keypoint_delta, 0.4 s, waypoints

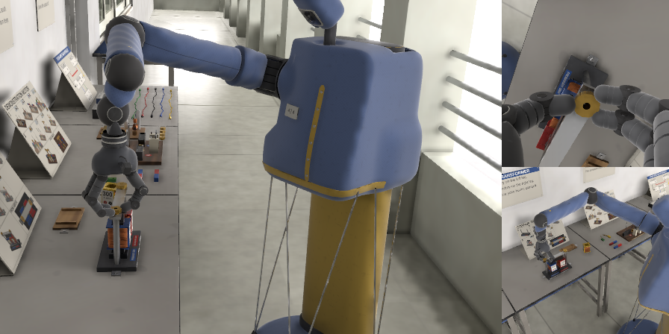R -309 625 1416, 0 100 0, -86 0 -50, 18, tips 0 -22 158, 15 19 159, -15 18 158. Base. Camera 780, 1 33 95, 100 -4 0

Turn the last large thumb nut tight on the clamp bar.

R499501499508500505494500497t500496499i500505500m500505500 B500500500
